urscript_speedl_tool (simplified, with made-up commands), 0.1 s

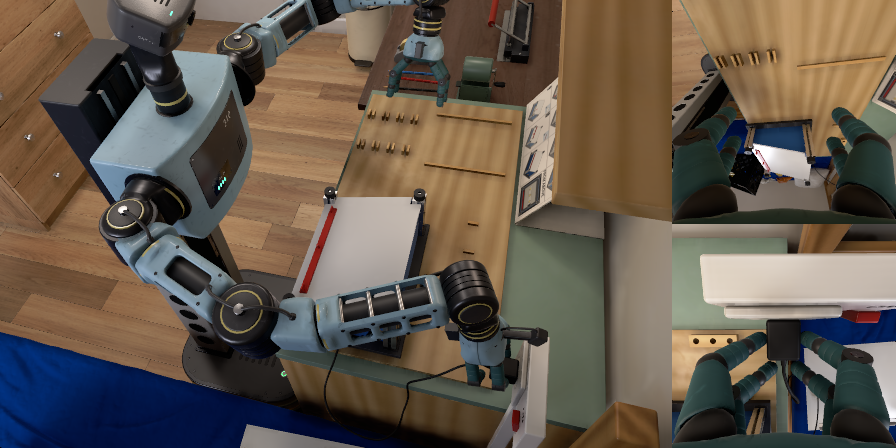R 184 836 331, 27 96 -8, -27 -1 -96, 32, tips 18 -25 130, 19 24 130, -19 15 129, -19 -15 129. L 118 779 956, -14 93 -33, 92 0 -39, 99, tips 19 58 131, 19 -58 131, -19 -58 131, -19 58 131. Base. Camera 1793, -7 79 61, 100 9 0

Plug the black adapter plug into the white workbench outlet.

right: speedl(in_tool([0.000, 0.000, 0.000, 0.00, 0.00, 0.00]), a=5)
right: rq_move(140)
right: set_thumb([0.000, 0.000, 0.000])
right: set_index([0.000, 0.011, 0.000])
right: set_middle([0.000, 0.000, 0.000])
right: set_ring([0.000, 0.000, 0.000])
left: speedl(in_tool([0.000, 0.000, 0.000, 0.00, 0.00, 0.00]), a=5)
left: rq_move(28)
left: set_thumb([0.000, 0.000, 0.000])
left: set_index([0.000, 0.000, 0.000])
left: set_middle([0.000, 0.000, 0.000])
left: set_ring([0.000, 0.000, 0.000])
set_base([0.000, 0.000, 0.00])
